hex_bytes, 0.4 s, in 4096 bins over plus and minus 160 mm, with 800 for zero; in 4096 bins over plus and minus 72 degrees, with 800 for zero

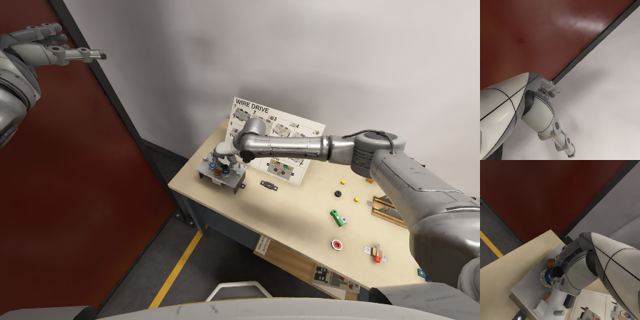R -62 649 477, 0 100 0, -98 0 22, 18, tips 15 32 134, 27 66 136, 7 66 135, -11 46 60. L -315 147 404, 51 10 85, 85 7 -52, 104, tips 9 10 133, 25 -112 135, 6 -113 135, -11 -113 131. Base. Camera 782, 0 78 62, 100 0 0

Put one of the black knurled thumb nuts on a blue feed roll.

80580684A800800800F797FF808801800800800800800800800800800800800800800800800000800800800800800800800800800800800800800800800
